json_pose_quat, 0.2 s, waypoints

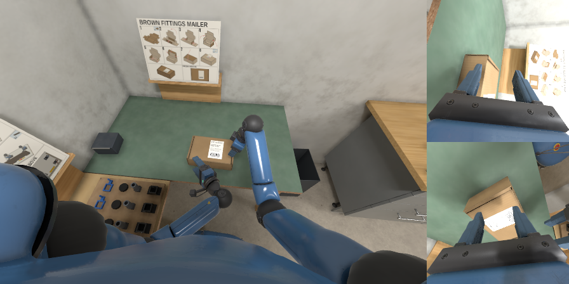R 542 -32 159, 9 22 -97, -94 34 -1, 59. L 447 144 127, 71 66 -25, 34 0 94, 63. Base. Head 8 55. Camera 102 9 835, 57 8 -82, 14 -99 0
{"right": {"position": [0.542, -0.032, 0.159], "rotation": [0.103, -0.572, 0.811, 0.064], "gripper": 0.059}, "left": {"position": [0.447, 0.144, 0.127], "rotation": [0.177, 0.400, 0.683, 0.585], "gripper": 0.063}, "base": [0.000, 0.000, 0.000], "head": [0.141, 0.960]}

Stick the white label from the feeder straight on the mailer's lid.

{"right": {"position": [0.542, -0.047, 0.162], "rotation": [0.108, -0.552, 0.825, 0.058]}, "left": {"position": [0.445, 0.156, 0.135], "rotation": [0.177, 0.398, 0.682, 0.587]}, "head": [0.139, 0.960]}
